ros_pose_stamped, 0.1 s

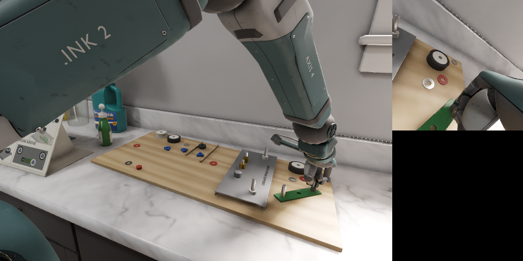R 695 -210 26, 1 0 -100, 94 -34 1, 0, tips 21 44 80, 17 49 125, 6 44 75. Base. Camera 103 -232 362, 76 55 -34, 60 -80 3
pose: {position: {x: 0.6948, y: -0.2102, z: 0.0264}, orientation: {x: 0.818, y: 0.575, z: 0.002, w: 0.002}}
gripper: {position: 0.0000}
thumb: {thumb_x: 0.0214, thumb_y: 0.0444, thumb_z: 0.0801}
index: {index_x: 0.0170, index_y: 0.0492, index_z: 0.1245}
middle: {middle_x: 0.0059, middle_y: 0.0435, middle_z: 0.0747}
base: {forward: 0.0000, left: 0.0000, turn_left: 0.000}

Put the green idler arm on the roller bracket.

pose: {position: {x: 0.6834, y: -0.2248, z: 0.0253}, orientation: {x: 0.825, y: 0.565, z: 0.002, w: 0.002}}
thumb: {thumb_x: 0.0214, thumb_y: 0.0445, thumb_z: 0.0801}
index: {index_x: 0.0170, index_y: 0.0472, index_z: 0.1245}
middle: {middle_x: 0.0057, middle_y: 0.0431, middle_z: 0.0751}
base: {forward: 0.0000, left: 0.0000, turn_left: -0.001}
